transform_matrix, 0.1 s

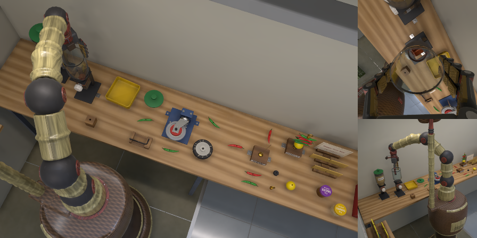R 526 327 318, 0 0 -100, 90 -43 -1, 98. Base. Camera -45 -354 1604, 37 10 -92, 41 -91 6
matrix: 0.429 0.903 -0.004 0.526 0.904 -0.429 0.003 0.327 0.001 -0.005 -1.000 0.318; gripper: 0.098
base: 0.000 0.000 0.000

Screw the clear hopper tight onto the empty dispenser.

matrix: 0.648 0.762 0.004 0.528 0.762 -0.648 0.000 0.326 0.002 0.003 -1.000 0.318; gripper: 0.092
